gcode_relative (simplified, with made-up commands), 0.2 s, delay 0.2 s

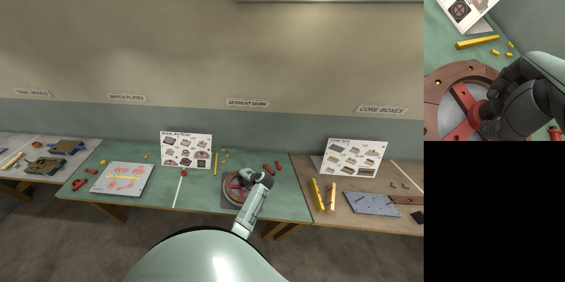R 535 -280 102, 0 -1 -100, 99 17 0, 36, tips 19 28 149, 30 84 150, 8 83 150, -14 48 80. Base. Head -9 45. Camera 110 -12 955, 70 -11 -71, -15 -99 0

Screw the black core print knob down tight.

G91 G1 X-0.3 Y0.1 Z-0.3 A-0.2 B0.0 C18.3 S35.9
